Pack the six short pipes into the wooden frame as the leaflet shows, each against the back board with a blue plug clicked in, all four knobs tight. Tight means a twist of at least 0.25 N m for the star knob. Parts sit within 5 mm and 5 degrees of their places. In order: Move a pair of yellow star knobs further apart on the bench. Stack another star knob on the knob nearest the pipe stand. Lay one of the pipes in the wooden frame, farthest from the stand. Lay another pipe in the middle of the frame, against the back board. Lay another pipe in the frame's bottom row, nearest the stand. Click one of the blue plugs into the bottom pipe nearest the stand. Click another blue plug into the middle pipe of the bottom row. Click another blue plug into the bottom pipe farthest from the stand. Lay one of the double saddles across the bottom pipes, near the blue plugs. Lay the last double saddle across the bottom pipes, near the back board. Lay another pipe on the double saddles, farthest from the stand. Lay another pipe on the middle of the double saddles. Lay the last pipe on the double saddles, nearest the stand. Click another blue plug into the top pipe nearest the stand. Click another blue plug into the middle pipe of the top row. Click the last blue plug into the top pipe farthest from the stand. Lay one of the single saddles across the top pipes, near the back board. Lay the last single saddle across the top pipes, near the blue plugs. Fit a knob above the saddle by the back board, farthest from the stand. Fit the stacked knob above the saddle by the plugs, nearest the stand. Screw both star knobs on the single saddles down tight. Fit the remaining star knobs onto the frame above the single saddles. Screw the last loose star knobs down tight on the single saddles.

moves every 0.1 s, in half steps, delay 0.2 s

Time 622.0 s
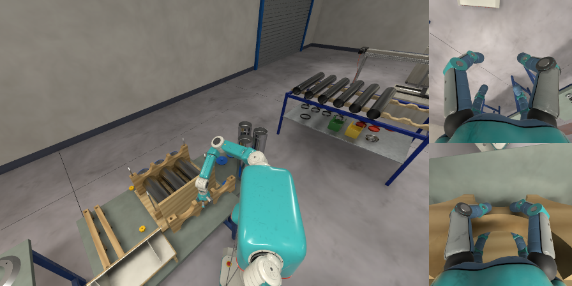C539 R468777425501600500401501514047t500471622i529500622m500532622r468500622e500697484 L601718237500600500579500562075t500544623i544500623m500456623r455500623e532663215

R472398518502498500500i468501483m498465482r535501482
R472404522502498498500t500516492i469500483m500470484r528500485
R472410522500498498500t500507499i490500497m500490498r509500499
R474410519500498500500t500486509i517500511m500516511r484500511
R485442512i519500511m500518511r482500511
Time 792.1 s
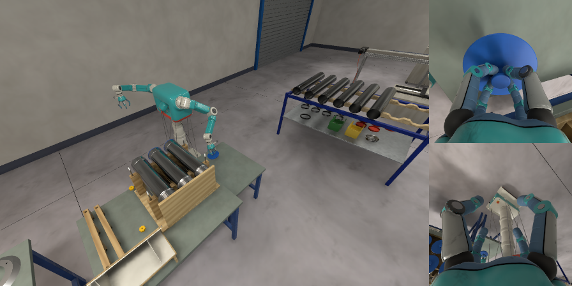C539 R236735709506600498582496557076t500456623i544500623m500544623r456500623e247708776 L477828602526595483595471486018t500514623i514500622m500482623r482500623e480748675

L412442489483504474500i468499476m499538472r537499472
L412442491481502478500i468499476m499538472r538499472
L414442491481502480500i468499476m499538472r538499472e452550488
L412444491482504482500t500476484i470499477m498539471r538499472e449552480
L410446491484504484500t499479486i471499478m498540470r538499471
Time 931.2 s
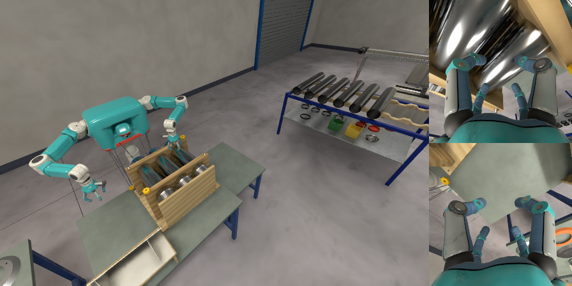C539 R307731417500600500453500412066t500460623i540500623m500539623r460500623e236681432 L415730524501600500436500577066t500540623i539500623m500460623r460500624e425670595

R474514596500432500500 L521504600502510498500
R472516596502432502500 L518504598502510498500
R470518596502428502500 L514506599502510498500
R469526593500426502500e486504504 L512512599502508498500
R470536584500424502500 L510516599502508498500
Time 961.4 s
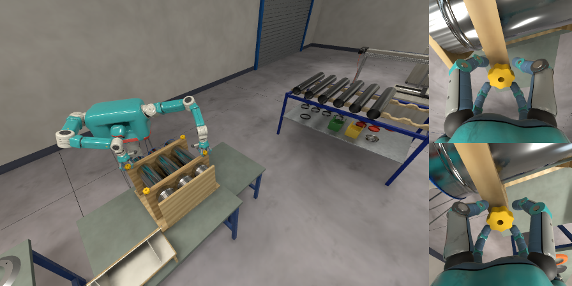C539 R328740478499600500485500401056t500465623i534500623m500535623r466500623e259666470 L470741508500600500400500509055t500534623i534500623m500466623r466500623e444666572

R500496500500392500500 L498498500500392500500
R500496502502392500500 L500496502500392500500
R500498502502390500500e496506499 L500498502500390500500
R498498502500390500500 L500496502500390500500
R498496502500392500500 L500496502500392500500
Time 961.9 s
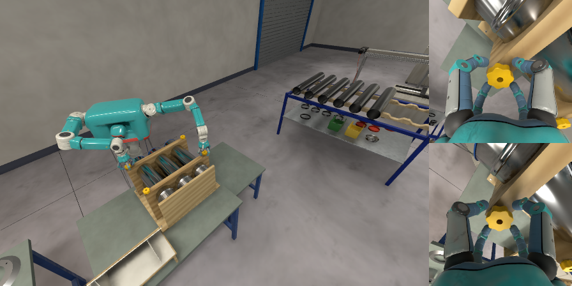C539 R328740478500600500584500445056t500465623i534500623m500535623r466500623e258668469 L470741508500600500451500413055t500534623i534500623m500466623r466500623e444665572

R500498502500392500500 L500498502500392500500
R500498500500392500500e500504500 L498498500500390500500
R500498502502392500500 L498498500500390500500
R500496502502390500500 L500496502500392500500e498492500
R498498502500390500500 L500496502500392500500
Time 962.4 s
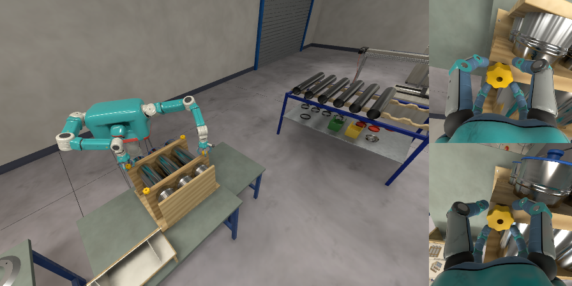C539 R328740478500600501590500544056t500465623i534500623m500535623r466500623e258670469 L470741508500600500551500414055t500534623i534500623m500466623r466500623e444665572

R498498500500392500500 L498496500500390500500
R500498502500392500500e500504500 L498500502502390500500
R500496502500390500500 L500498502500392500500
R500496502500390500500e500500500 L500498502500392500500
R498498502502392500500 L498496502500390500500
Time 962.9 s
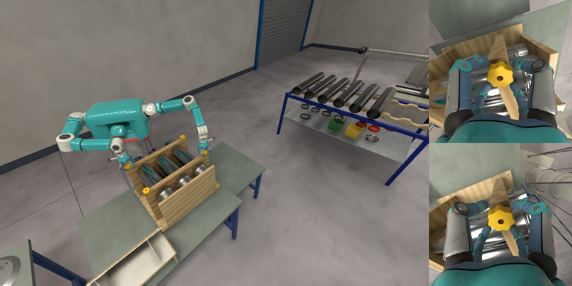C539 R328740478499600500517500599056t500465623i534500623m500535623r466500623e257672469 L470741508500600500599500490055t500534623i534500623m500466623r466500623e444664572

R498498502502392500500 L498496500500390500500
R500498500500392500500e500504500 L500498500500392500500
R500498500500390498500 L500498500500392500500
R500498502500390500500 L500498502500390500500
R500496502500392500500e500502498 L498496502500390500500
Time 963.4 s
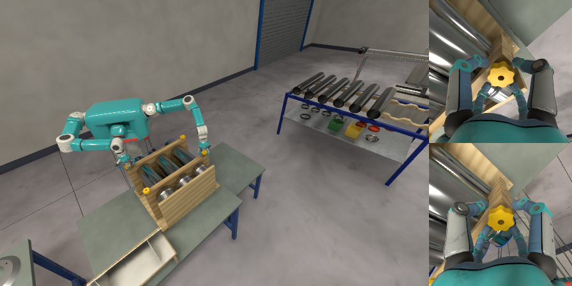C539 R328740478500600500417500556056t500465623i534500623m500535623r466500623e257673469 L470741508500600500550500587055t500534623i534500623m500466623r466500623e444664571

R500496502502400500500 L500496502500400500500
R498498502500438500500 L500498502500438500500
R498498502500478500500 L500498502500478502500
hold
L498498502500500500500
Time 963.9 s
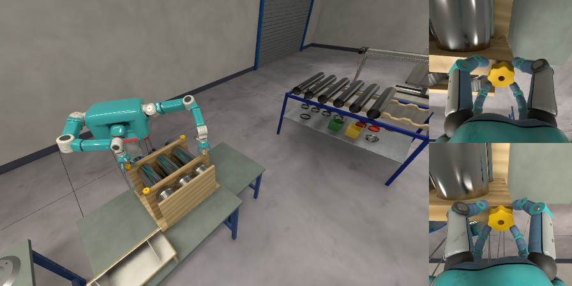C539 R328740478500600500400500501056t500465623i534500623m500535623r466500623e257674469 L470741508500600500493500600055t500534623i534500623m500466623r466500623e444664571

hold
hold
Rt500504500i497500500m500496500r504500500 Lt500496500i497500500m500503500r504500500
Rt500512500i489500500m500489500r512500500 Lt500488500i489500500m500511500r512500500
Rm500489500 Lt500488500
Rt500503500i497500500m500497500r502500500 Lt500498500i490500500m500510500r505500500
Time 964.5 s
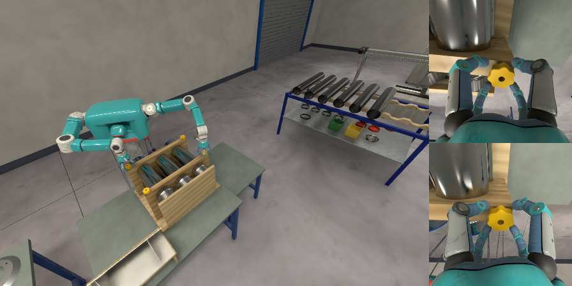C539 R328740478499600500400499501044t500472623i529500623m500529623r471500623e257674469 L470741508500600500493500600044t500529624i529500623m500471623r471500623e444664571

Rt500506497i490500496m500489496r511500495 Lt500497499i499500500m500501500
Rt500517491i476500488m500474487r526500487 Lt500487495i486500494m500514494r517500493
Rt500526486i465500479m500464478r536500478 L500498500t500477489i474500486m500526486r530500484
Rt500524487m500465479 Lt500476489i472500485m500528486r531500484
Ri467500481 Lt500475487i470500483m500530483r533500481
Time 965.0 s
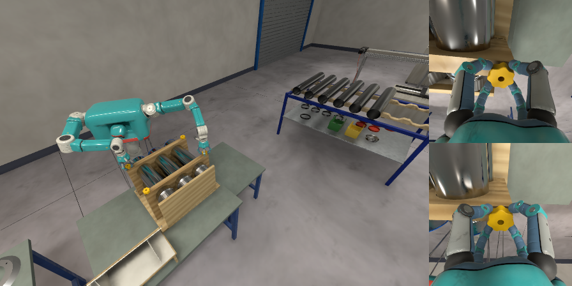C539 R328741478499600500400499501039t500474622i526500622m500527622r474500622e257674469 L470741508500600501493499600039t500527623i526500622m500474622r473500623e444664571

Rm500466480 Lt500473486i467500481m500533481r535500479
R500496500500508500500 L500496500498508500500t500472485i466500479m500534479r537500478
R500496500500546500500e502494500 L500496500498546500500
R500496502498588500500 L500496500500588500500
R500496502498606500500 L500496500500606498500
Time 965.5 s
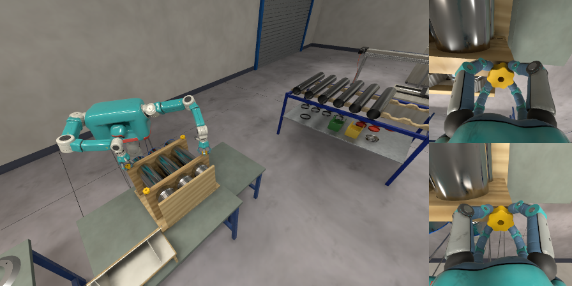C539 R328741478499600500403499525039t500475622i526500622m500527622r474500622e257673469 L470741508500600500517500598038t500526623i525500622m500475622r474500623e444664571

R500496502500608500500e500494500 L500496500498608498500e500502502
R500496502500608500500 L500496500498610500500
R500496502498608500500 L500496498500610500500
R500494502498610500500 L500496498500610500500
R500494502498610500500e504492501 L500494498498610500500
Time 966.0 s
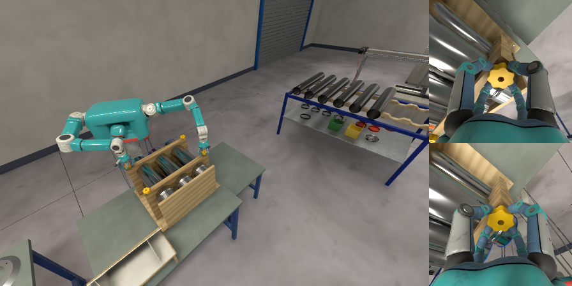C539 R328741478500600500472500596039t500474622i526500622m500527622r474500622e257673469 L470741508500600501594499535038t500526623i525500622m500475622r474500623e444665572

R502496502498608500500 L500494498498610500500
R502496502500608500500 L500494498498610500500
R502494502500610500500e502492502 L500494498498610500500e500496496
R502494502498610500500 L500494498498610500500
R502494502498608500500 L498494498498610500500
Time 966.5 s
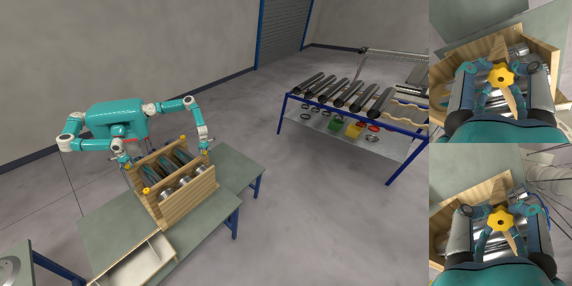C539 R327741478499600500569500573039t500474622i526500622m500527622r474500622e257671469 L471741508500600501577500437038t500526623i525500622m500475622r474500623e444664572

R502494502498608500500 L498494498500610500500
R502494502498610500500e502490502 L498494498500608500500
R502494502498610498500 L498494498498608500500
R502494502498610498500e502488502 L498494498498610500500
R502494502500610500500 L498494498500610500500
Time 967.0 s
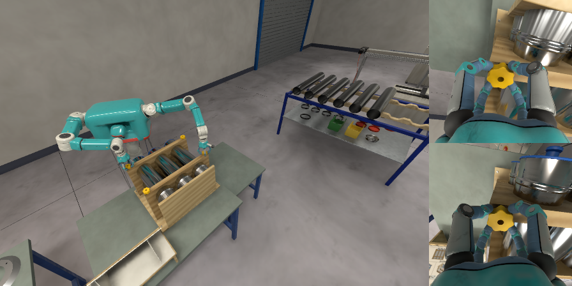C539 R327741478499600500599501488039t500474622i526500622m500526622r474500622e258670469 L471741508501600500495500400038t500526623i525500622m500474622r474500623e444665572

R502494500500608500500 L498494498500610500500
R502494500500608500500e502492502 L498494498500610502500
R502494500498610500500 L498494498500610502500
R502494500498610500500 L498494500498610500500
R502494500498608500500e504486503 L498494500498610500500
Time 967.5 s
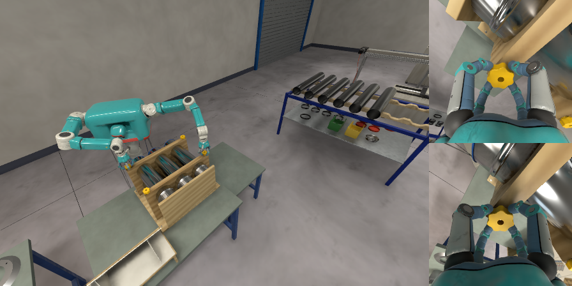C539 R328741478499600500540500408039t500474622i526500622m500526622r474500622e258668469 L471741508500600501411500454038t500526623i525500622m500475622r474500623e444666572

R502494500500608500500 L498494500500610500500
R502494500500610500500 L498494500500610500500
R500494500498610500500e506488503 L498494500500610500500
R500494500498610500500 L498494500500610500500
R500494500498602500500 L498494500500602500500
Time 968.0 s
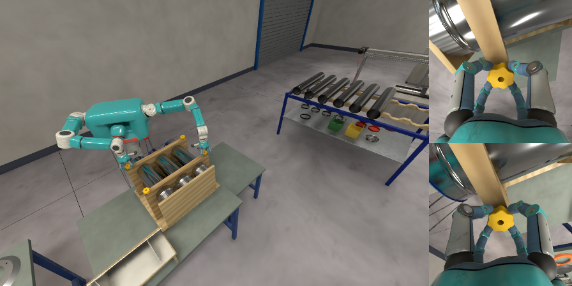C539 R328741478499600500441500419039t500474622i526500622m500527622r474500622e259665470 L470741508500600500416500554038t500526623i525500622m500475622r474500623e444666572

R500494500500562500500 L498492500500562500500
R500494500500522500500 L500492500498522500500i466501479m499534479r536501478
Re500490502 Li466501479m499534479r536501478
Li466501479m499534479r536501478
Li466501479m499534479r536501478
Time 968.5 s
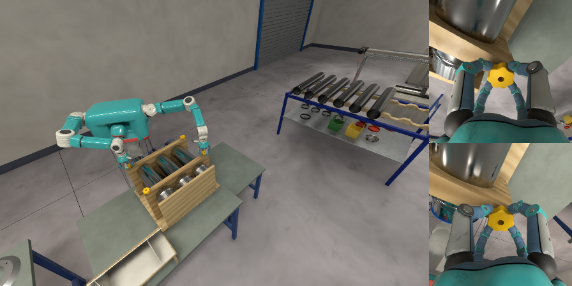C539 R328741478499600500410500457039t500474622i526500622m500527622r474500622e260663470 L470741508500600500452500588038t500526623i525500622m500475622r474500623e444666572

Rt500518492i474500488m499473487r527500487 Lt500479490i473501486m499527486r529501485
Rt500506498i491500497m500490497r510500497 L500494500t500492498i490500497m500510497r511500497
Rt500499500i501500500m500501500r499500500 Lt500501500i501500500m500499500r499500500
Rt500498500i502500500m500502500r498500500 Lt500502500i502500500m500498500r498500500
Rt500497500i503500500m500503500r498500500 Lt500503500i503500500m500497500r498500500
Rt500497500i503500500m500503500r497500500 Lt500503500i503500500m500496500r497500500
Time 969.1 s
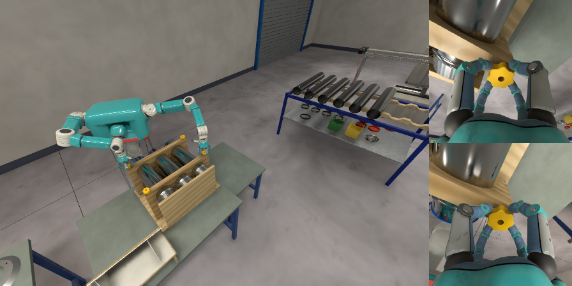C539 R328741478499600500410500457043t500472622i528500622m500529623r471500623e260663471 L470741508500600500451500587043t500529624i527500623m500473623r471500624e444666572

Rt500495500i505500500m500504500r495500500 L498498502t500505499i506500500m500494500r494500499
Lr495500499
Ri504500500m500503500 Li504500500m500496500r497500500
Rt500498501i502500501 Lt500501500
hold
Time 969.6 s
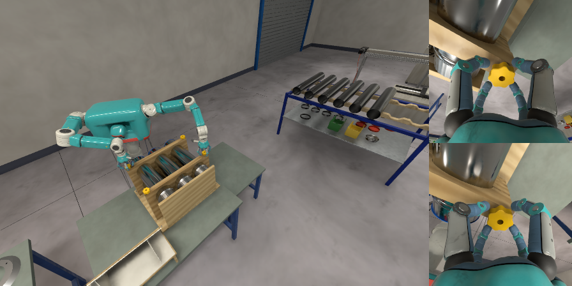C539 R328740478499600500410500457055t500466623i534500623m500534623r465500623e260663471 L470741508500600500451500587055t500535623i534500623m500466623r465500623e444666572

R500500502 Li501500500
R500500502500492500500 L500498502500492500500
R498498502500454500500 L500498502500454500500
R498498502500414500500 L500498502500412500500
R500498502500396498500 L498498502500394500500e500494496
R500496502502390500500 L498498502500392500500
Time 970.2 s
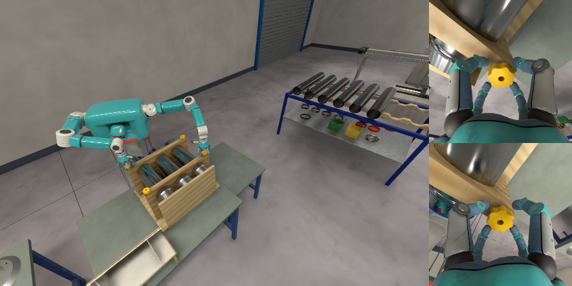C539 R328741478499600500430500429056t500465623i534500623m500534623r465500623e259664470 L470741508500600500424500566056t500535623i534500623m500466623r465500623e444666572

R500496502502390500500e498508498 L500496500500390500500
R500498500500392500500 L500498500500390500500
R498498500500392500500 L500498502500390500500
R498498502500390500500 L498498502500392500500
R500498502502390500500e500502500 L498496502500392500500
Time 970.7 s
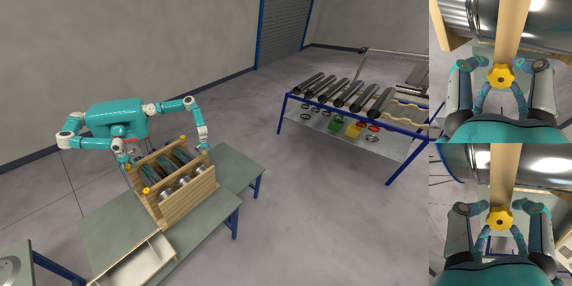C539 R328741478499600500526500403056t500465623i534500623m500534623r465500623e258667470 L470741508500600500405500468056t500535623i535500623m500466623r465500623e444665572

R500498502502392500500 L500496502500390500500
R500496502500392500500 L500498502500390500500
R498498502500390500500 L498498500500390500500
R500498500500390500500 L498496500500390500500
R500498502502392500500e500502500 L500496502500392500500
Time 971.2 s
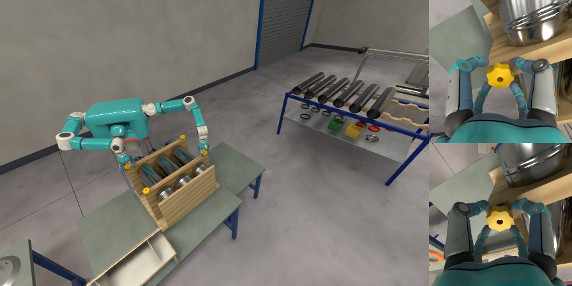C539 R328741478499600500597501474056t500465623i534500623m500534623r465500623e258670469 L470741508500600500481500402056t500535623i535500623m500466623r465500623e444665572

R500496502502392500500 L500498502500392500500
R500496502500390500500 L500498502500390500500
R498498502500390500500 L500498500500390500500
R498498502500392500500 L500496500500390500500
R500498500502392500500e498498500 L498496502500392500500
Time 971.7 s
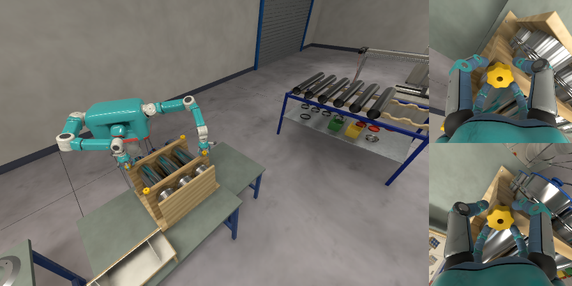C539 R328741478499600500564500577056t500465623i534500623m500534623r465500623e258671469 L470741508500600500581500442056t500535623i535500623m500466623r465500623e444665572

R500498502502390500500 L498498502500392500500e498490498
R500496502500390498500 L500498502500390500500
R500496502500392498500 L500496500500390500500
R498498500500392500500 L498498502502390500500
R500498502500392500500 L500498502500392500500
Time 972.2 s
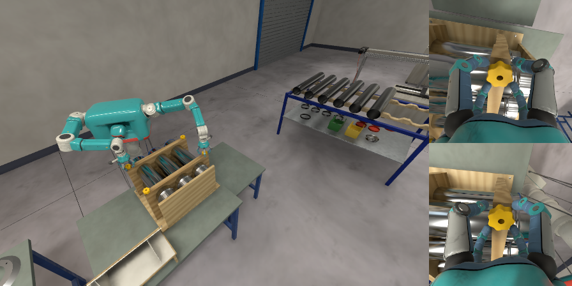C539 R328741478500600500476500597056t500465623i534500623m500534623r465500623e257672469 L470741508500600500595500532056t500535623i535500623m500466623r465500623e444664571

R500498502500392500500 L500498502500392500500
R500496502500390500500e500502498 L498496502500390500500
R500496502502390500500 L498496500500390500500
R498498502502398500500 L500498502500398500500
R498498502500438500500e502500500 L500498502500438500500
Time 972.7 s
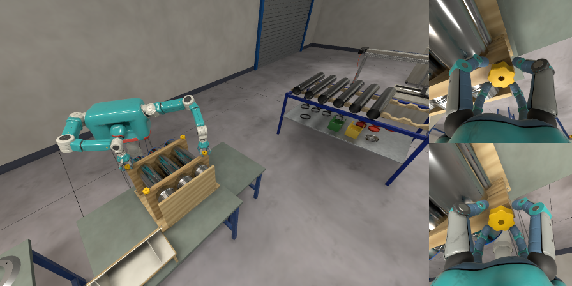C539 R328741478500600500404500528056t500465623i534500623m500534623r465500623e257674469 L470741508501600500520500598056t500535623i535500623m500466623r465500623e443664571

R500498500500478500500 L500498502500478500500
hold
hold
Rt500505500i495500500m500496500r504500500 Lt500496500i496500500m500504500r505500500
Rt500513500i488500500m500489500r512500500 Lt500488500i488500500m500511500r512500500
Ri488500500m500489500 Lm500511500r512500500
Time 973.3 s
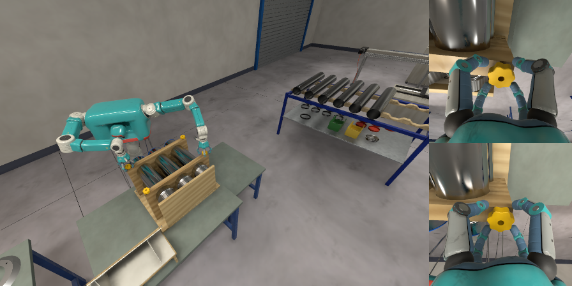C539 R328741478500600501400500500054t500466623i533500623m500534623r466500623e257674469 L470741508501600500492500600054t500534623i534500623m500466623r466500623e443664571

Rt500504499i495500499m500496499r505500499 Lt500497499i496500499m500504499r505500498
Rt500510495i484500493m500484494r516500494 Lt500489495i485500493m500515494r517500492
Rt500520489i471500483m500470484r529500484 Lt500479489i471500484m500528485r530500483
Rt500525485i465500477m500464478r536500477 Lt500474486i466500479m500533480r536500478
R498496502t500524486i466500478r535500478 Lt500476487i467500480m500532481r534500479
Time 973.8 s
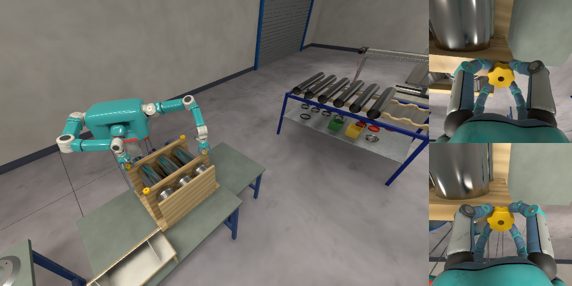C539 R328741478499600501400499500040t500475623i526500623m500528623r473500623e257674469 L470741508500600501493500600040t500528623i527500622m500474622r473500623e444664571

R498496502498508500500i466500479m500465479r535500479 L498494500500508500500r534500480
R498494502498548500500 L498494500500546500500i468500481
R498494502500588500500t500523487e500496498 L498494500498588500500
R498494502500606498500 L498494500498606500500
R498494502498608500500 L500494500500610500500
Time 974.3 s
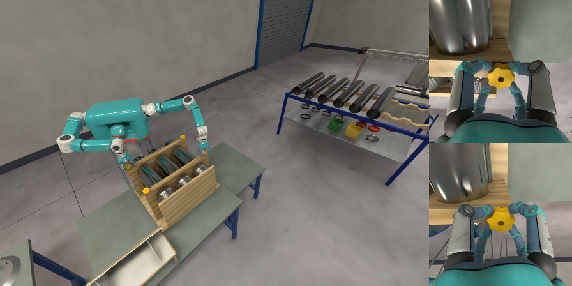C539 R328741478499600500406499534038t500476622i525500622m500527622r474500622e257674469 L470742508500600500527500596039t500527622i526500622m500475622r474500622e444664571

R500494504498608500500e502492502 L500494500500610500500
R500494504500610500500 L500494500498610500500
R500494504500610500500 L500494500498610500500
R500494504498610500500e502490502 L500494500500610500500
R502494504498610500500 L500494498500610500500
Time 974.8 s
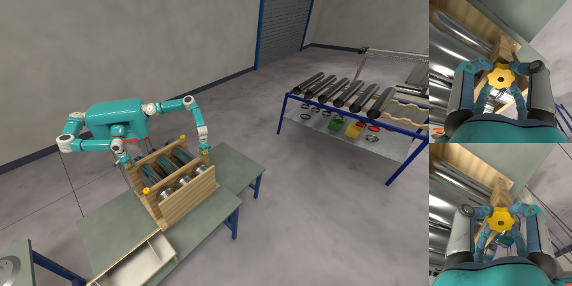C539 R328741478500600501472499596038t500476622i525500622m500527622r474500622e257673469 L470742508500600500593500536039t500527622i526500622m500475622r474500622e444664572

R502494504498608500500 L500492498498612500500
R502494504500608500500e504494501 L500492498498612500500
R502494504500610500500 L500494498498610500500
R504494501498610500500 L500492498498610500500
R504494501498610500500e504490501 L500492498498610500500e500494496
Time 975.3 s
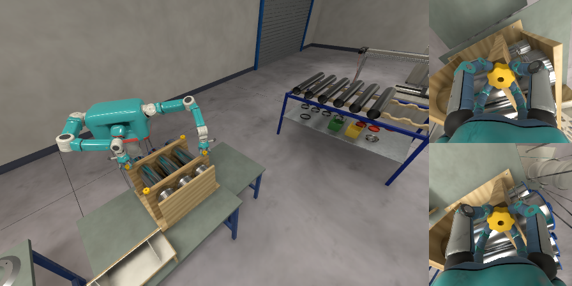C539 R327741478499600501569500573038t500475622i525500622m500527622r474500622e257671469 L470742508500600501578501437039t500527622i526500622m500474622r474500622e444665572

R504494501498610498500 L500492498498610500500
R504494501498608498500 L498492498498610500500
R504494500500608500500e502492502 L498492498498610500500
R504494500500610500500 L498492498498612500500
R504494500498610500500 L498492498498612500500
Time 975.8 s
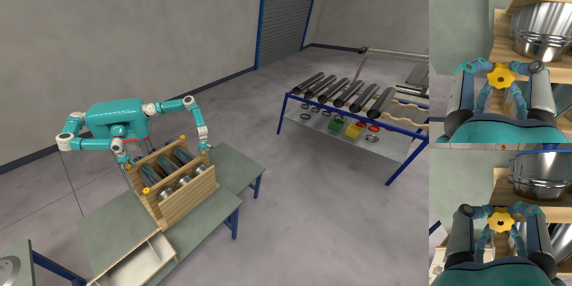C539 R327741478499600500597501478038t500475622i525500622m500527622r474500622e258670469 L471742508500600501485501401039t500527622i526500622m500474622r474500622e444665572

R502492500498610500500e506488503 L498492498500610500500
R502492500498610498500e502486502 L498492498500610500500
R502494498498610498500e502488502 L498492498498610500500
R502492498500610500500 L498492498498610500500
R500492498500610500500 L498492498500612500500
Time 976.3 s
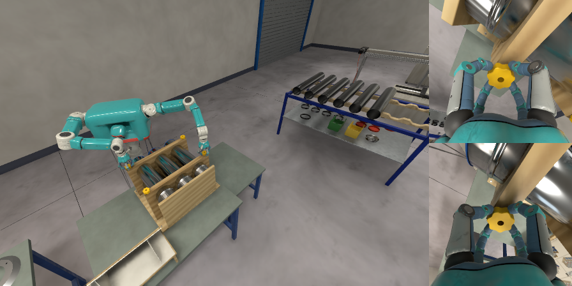C539 R328741478500600500519500402038t500475622i525500622m500527622r474500622e258667470 L471742508500600501404500473039t500527622i526500622m500474622r474500622e444665572

R500492498498610500500e500488502 L498492498500612500500
R500492500498610500500e504484503 L498492500498610500500
R500492500498610500500e504484503 L498492500498610500500
R498492500500602500500e504484503 L498492500500602500500
R498492500500562500500e502492502 L498492500500564500500t500477488i468501481r534501480
